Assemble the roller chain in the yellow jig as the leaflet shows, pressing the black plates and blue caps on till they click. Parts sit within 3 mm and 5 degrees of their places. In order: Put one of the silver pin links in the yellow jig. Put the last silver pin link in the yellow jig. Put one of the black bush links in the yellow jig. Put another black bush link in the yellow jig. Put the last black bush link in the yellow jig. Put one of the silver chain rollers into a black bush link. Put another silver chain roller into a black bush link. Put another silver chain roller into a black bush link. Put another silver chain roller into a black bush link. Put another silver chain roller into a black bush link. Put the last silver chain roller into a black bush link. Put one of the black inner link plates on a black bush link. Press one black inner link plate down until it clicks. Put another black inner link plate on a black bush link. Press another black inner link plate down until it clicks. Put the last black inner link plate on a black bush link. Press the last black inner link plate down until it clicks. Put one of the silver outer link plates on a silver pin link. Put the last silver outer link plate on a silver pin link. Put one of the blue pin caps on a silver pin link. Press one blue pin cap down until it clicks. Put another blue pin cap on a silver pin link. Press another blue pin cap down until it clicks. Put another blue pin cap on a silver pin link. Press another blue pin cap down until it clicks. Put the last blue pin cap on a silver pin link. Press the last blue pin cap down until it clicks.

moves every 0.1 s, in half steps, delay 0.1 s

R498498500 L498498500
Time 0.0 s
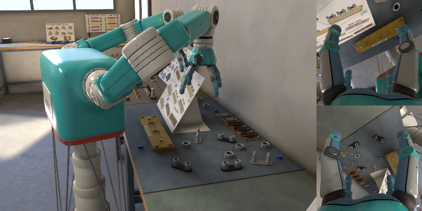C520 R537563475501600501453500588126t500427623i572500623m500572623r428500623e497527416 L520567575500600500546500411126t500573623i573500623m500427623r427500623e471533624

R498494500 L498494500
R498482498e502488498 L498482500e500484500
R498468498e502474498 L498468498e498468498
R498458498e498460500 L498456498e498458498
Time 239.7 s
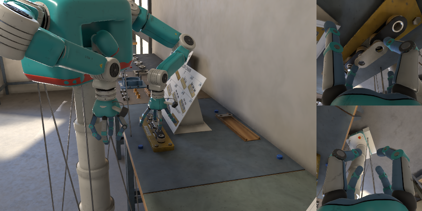C520 R465596456500600500400500505045t500471623i529500623m500529623r471500623e427512403 L503628554499600500523500403076t500545623i581500620m500456623r424500621e535551615

L499510502
L499510502
L499510502
hold
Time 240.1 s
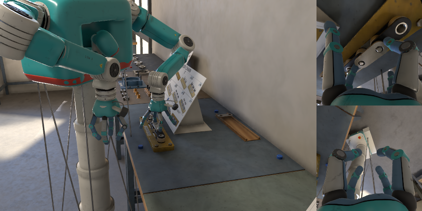C520 R465596456500600500400500505045t500471623i529500623m500529623r471500623e427512403 L503631554499600500524500403076t500545623i581500620m500456623r424500621e534552615

hold
hold
L500498500t500480496i503500498m500528493r501500501
Lt500493499i501500499m500510499r501500500
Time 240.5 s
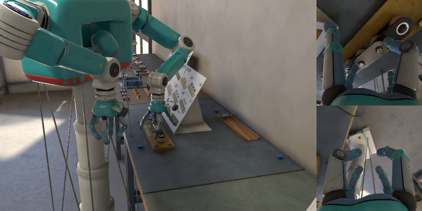C520 R465596456500600500400500505045t500471623i529500623m500529623r471500623e427512403 L503632554499600500524500403076t500545623i581500620m500455623r424500621e534553615

Lt500501500i501500500m500499500r500500499
Lt500502500m500498500r499500500
Lt500503500m500497500r499500500
Lt500504500m500497500
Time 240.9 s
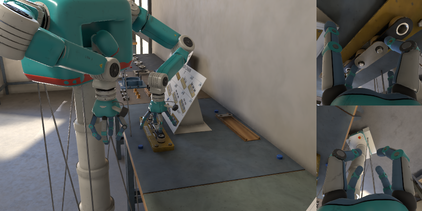C520 R465596456500600500400500505045t500471623i529500623m500529623r471500623e427512403 L503632554499600500524500403081t500547623i580500620m500453623r423500621e534553615

Lt500505500i508500495m500495500r491500495
Li511500492m500495500r487500492
L497496501t500502500m500497500r486500492
L497484501i505500496r488500492
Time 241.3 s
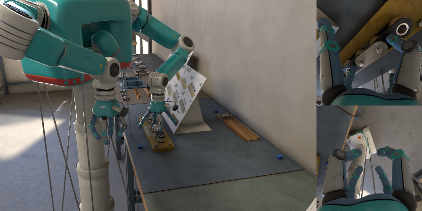C520 R465596456500600500400500505045t500471623i529500623m500529623r471500623e427512403 L503632554499600500524500403090t500552623i587500616m500449623r415500617e534553615

L500470500i504500497r492500494
L500464500i509500493
L498468499r498500498
L498478499i506500495r497500497
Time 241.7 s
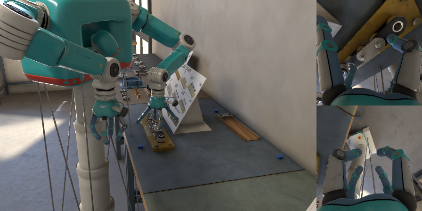C520 R465596456500600500400500505045t500471623i529500623m500529623r471500623e427512403 L503626554499600500524500403091t500552623i592500612m500448623r406500611e535550615

hold
L499498502i502500498
hold
hold
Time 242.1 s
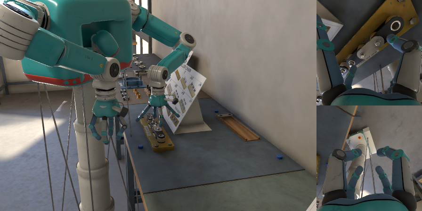C520 R465596456500600500400500505045t500471623i529500623m500529623r471500623e427512403 L503624554500600500524500403091t500552623i596500609m500448623r406500611e535549615

Li502500498
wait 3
L525498490500510500500t500501500m500499500
L554498479500518500500
L579498469500526500500
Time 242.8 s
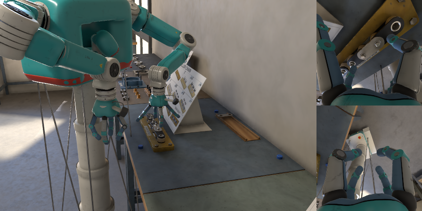C520 R465596456500600500400500505045t500471623i529500623m500529623r471500623e427512403 L505625554499600500521500402091t500552623i595500610m500448623r406500611e536548615

L596498464500532500500
L606496466498534499500e522456474
L606496472498534499500e517464476
L607498485501536498500e512472485
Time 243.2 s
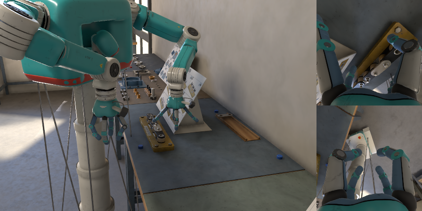C520 R465596456500600500400500505045t500471623i529500623m500529623r471500623e427512403 L525625547499600500499500400092t500553623i595500610m500448623r406500611e541540610

L607498498500538500500e510476491
L607498515498538499500
L605498527498538499500
L603498539501536498500
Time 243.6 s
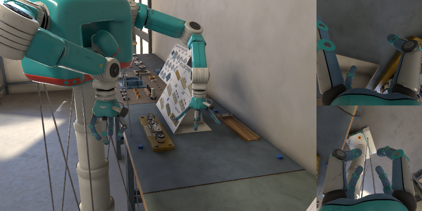C520 R465596456500600500400500505045t500471623i529500623m500529623r471500623e427512403 L549625546499600500472500404092t500553623i595500610m500448623r406500611e543535608

L600496546501536498500
L596496551498536499500
L593498554498536499500
L588498563501538498500
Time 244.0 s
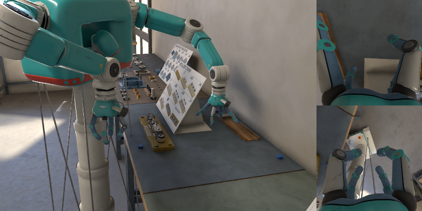C520 R465596456500600500400500505045t500471623i529500623m500529623r471500623e427512403 L571624556500600500447500415092t500553623i595500610m500447623r406500611e543533610

L578498572501538498500
L565498587500540500500
L548498598500540500500
L530496606500540500500
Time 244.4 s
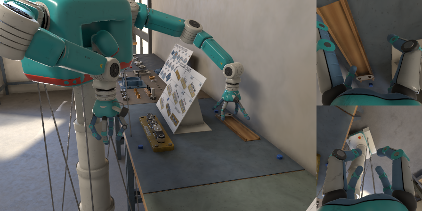C520 R465596456500600500400500505045t500471623i529500623m500529623r471500623e427512403 L589625572500600500425500433092t500553623i595500610m500447623r406500611e542534613

L516496610500538500500
L505498610500536500500
L498502607500534500500
L497516603500532500500
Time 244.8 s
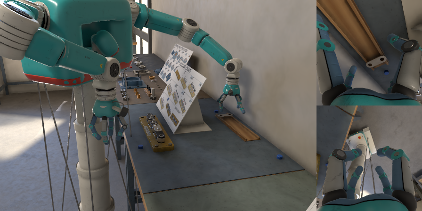C520 R465596456500600500400500505045t500471623i529500623m500529623r471500623e427512403 L593625596500600500410500457092t500553623i595500610m500447623r406500611e540533626

L497532590500528500500
L497544561500520500500
L497548531500510500500
L499530510500504500500
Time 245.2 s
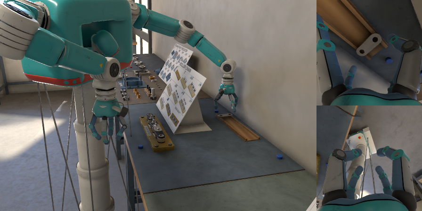C520 R465596456500600500400500505045t500471623i529500623m500529623r471500623e427512403 L593631614500600500403500476092t500553623i595500610m500447623r406500611e536537632

L499508504
hold
hold
L501506490501496498500
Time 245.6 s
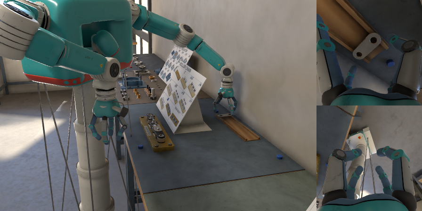C520 R465596456500600500400500505045t500471623i529500623m500529623r471500623e427512403 L593636616500600500403500478092t500553623i595500610m500447623r406500611e535540630

L505516480501492498500
L503524484
L501526496
L497516501
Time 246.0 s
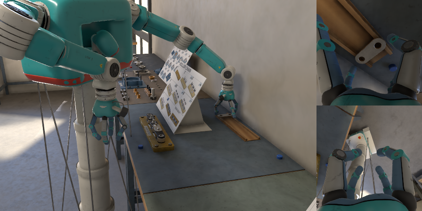C520 R465596456500600500400500505045t500471623i529500623m500529623r471500623e427512403 L593639613500600500403500474092t500553623i595500610m500447623r406500611e535543626

L497504501
hold
Lt500495500i501500499m500504500r497500498
Lt500488500m500512500
